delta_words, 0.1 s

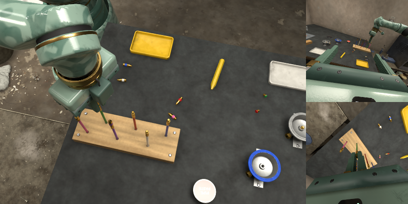R -108 488 211, 1 100 0, 59 0 80, 7. L 149 387 624, -19 10 -98, -98 -6 19, 110. Camera 627, 0 92 40, 100 0 0

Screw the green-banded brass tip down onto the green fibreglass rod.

R left 2 away 1 cw 31 close 2 L right 0
